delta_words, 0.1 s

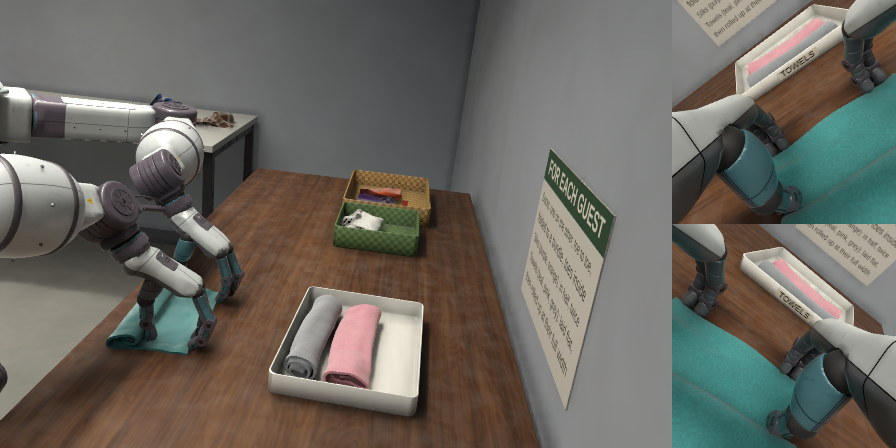R -237 581 992, -3 100 0, 100 3 -2, 57, tips 21 19 153, 30 96 154, 6 96 154. L -220 581 1174, -3 100 0, -99 -3 16, 57, tips 21 -19 153, 30 -96 154, 6 -96 154. Base. Camera 1402, 3 33 94, 100 -9 0

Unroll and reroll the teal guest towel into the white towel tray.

R down 1 tipaway 0 close 8t500504500i500497500m500495500 L down 1 tipaway 0 close 8t500496500i500505500m500505500 B500500500
